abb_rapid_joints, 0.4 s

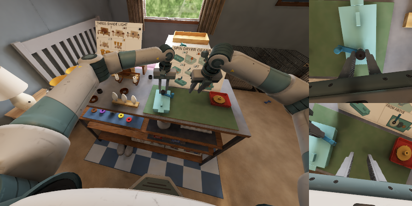R joints 79 39 -69 115 -110 98 63, 628 -170 145, 33 5 -94, 13 -99 0, 42. L joints 87 14 -87 78 -94 91 -111, 673 19 76, 0 0 -100, -8 100 0, 30. Torso joints 694. Base. Camera 134 9 561, 66 9 -75, 13 -99 0
T_ROB_R: MoveAbsJ [79.2,38.7,-69.2,114.8,-110.0,97.8,63.2], vmax, fine, tool0;
T_ROB_R: g_MoveTo 42.2;
T_ROB_L: MoveAbsJ [86.9,13.8,-87.3,78.4,-93.6,91.0,-111.1], vmax, fine, tool0;
T_ROB_L: g_MoveTo 30.3;
Set_torso [694.2];
Set_base [0.0,0.0,0.0];

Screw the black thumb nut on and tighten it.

T_ROB_R: MoveAbsJ [79.2,38.7,-69.2,114.7,-110.0,97.8,63.2], vmax, fine, tool0;
T_ROB_L: MoveAbsJ [87.2,13.8,-88.3,78.2,-92.9,90.3,-164.4], vmax, fine, tool0;
T_ROB_L: g_MoveTo 0.4;
Set_base [-0.1,0.0,0.0];
